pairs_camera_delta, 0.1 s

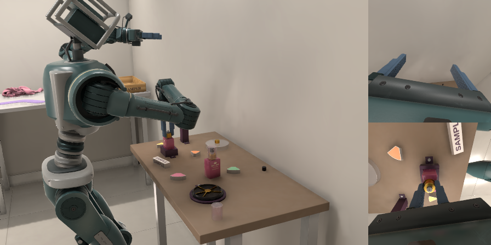R -69 47 1634, 4 96 27, -85 18 -50, 26. L -114 -378 1646, 100 3 -1, -2 17 -98, 110. Base. Camera 595, -4 -96 -28

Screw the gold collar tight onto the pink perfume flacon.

R: position x=+0 y=+0 z=+0 rotation rx=+0.2 ry=-10.5 rz=-3.3 grip=+15 | L: position x=+0 y=+0 z=+0
